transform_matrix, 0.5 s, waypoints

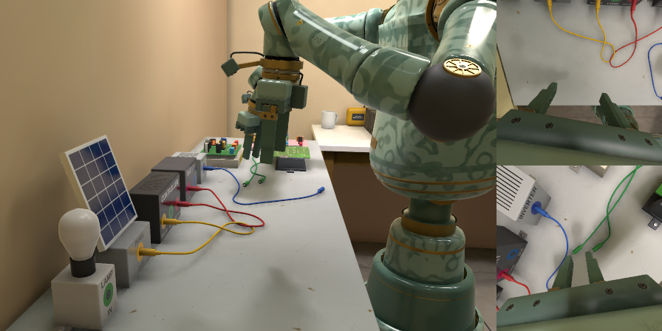R 455 -124 93, 18 -16 -97, -70 -72 -1, 24. L 382 305 202, 6 -3 -100, -21 -98 2, 80. Base. Camera 365 1005 358, 8 -96 -26, -100 -9 1
right matrix: 0.695 -0.696 0.179 0.455 -0.678 -0.718 -0.156 -0.124 0.237 -0.013 -0.971 0.093; gripper: 0.024
left matrix: 0.975 -0.214 0.057 0.382 -0.212 -0.977 -0.028 0.305 0.062 0.015 -0.998 0.202; gripper: 0.080
base: 0.000 0.000 0.000

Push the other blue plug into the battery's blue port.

right matrix: 0.156 -0.987 0.042 0.358 -0.961 -0.161 -0.223 -0.096 0.227 -0.006 -0.974 0.086
